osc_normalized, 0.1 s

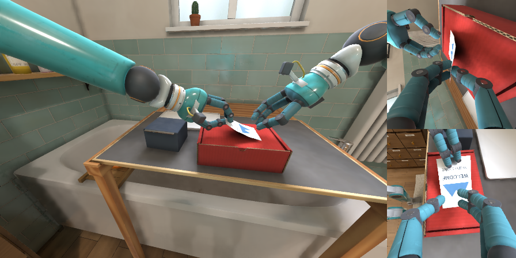R 538 -157 134, 10 65 -75, 99 -12 3, 22, tips 0 -20 146, 12 19 147, -12 19 147. L 552 -63 133, 33 -83 -45, 0 47 -88, 0, tips 0 7 145, 12 -6 147, -12 -8 146. Base. Head 4 27. Camera 199 6 280, 89 6 -46, 7 -100 0

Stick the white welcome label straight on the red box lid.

[-0.001, 0.021, -0.031, 0.001, 0.000, 0.011, 0.65, 0.000, 0.000, 0.000, 0.000, 0.000, 0.000, 0.000, 0.000, 0.000, 0.000, 0.000, 0.000, 0.000, 0.000, 0.000, 1.00, 0.000, 0.000, 0.000, 0.000, 0.000, 0.000, 0.000, 0.000, 0.000, 0.000, 0.000, 0.000, 0.000, 0.000]
